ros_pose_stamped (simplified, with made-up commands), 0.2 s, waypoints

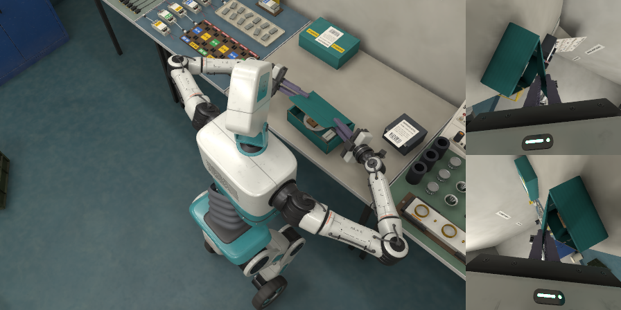R 454 -37 129, 27 94 -20, -58 -1 -82, 6. L 453 135 127, 30 -93 -20, 57 0 82, 15. Base. Camera -377 -614 1556, 27 44 -86, 77 -63 -9
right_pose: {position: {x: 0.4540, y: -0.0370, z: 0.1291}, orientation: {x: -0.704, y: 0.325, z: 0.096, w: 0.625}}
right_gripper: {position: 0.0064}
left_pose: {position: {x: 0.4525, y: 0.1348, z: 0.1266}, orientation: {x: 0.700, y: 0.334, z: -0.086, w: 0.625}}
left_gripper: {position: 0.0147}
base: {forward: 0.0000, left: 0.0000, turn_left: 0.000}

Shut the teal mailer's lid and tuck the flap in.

right_pose: {position: {x: 0.4535, y: -0.0365, z: 0.1282}, orientation: {x: -0.702, y: 0.325, z: 0.097, w: 0.626}}
right_gripper: {position: 0.0005}
left_pose: {position: {x: 0.4524, y: 0.1463, z: 0.1275}, orientation: {x: 0.698, y: 0.333, z: -0.087, w: 0.629}}
left_gripper: {position: 0.0137}
base: {forward: 0.0000, left: -0.0001, turn_left: 0.000}
